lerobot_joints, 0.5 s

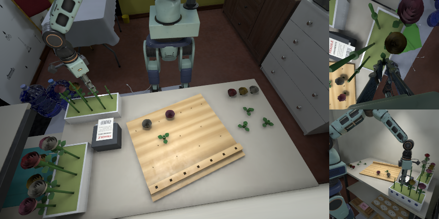R joints 28 48 -29 92 29 48 -22, 395 -403 949, 0 0 -100, -72 -69 0, 12. Torso joints 450. Base. Camera 904 -18 1524, -53 -3 -85, 2 100 -5
{"j1.pos": 27.8, "j2.pos": 48.4, "j3.pos": -29.0, "j4.pos": 91.5, "j5.pos": 29.2, "j6.pos": 47.9, "j7.pos": -22.3, "grip.pos": 9, "t1.pos": 450.0, "forward.pos": 0.0, "left.pos": 0.0, "turn_left.pos": 0.0}

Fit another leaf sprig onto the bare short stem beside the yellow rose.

{"j1.pos": 27.8, "j2.pos": 48.4, "j3.pos": -29.0, "j4.pos": 91.5, "j5.pos": 29.2, "j6.pos": 47.9, "j7.pos": -22.3, "grip.pos": 17, "t1.pos": 450.0, "forward.pos": -0.2, "left.pos": -0.1, "turn_left.pos": 0.0}
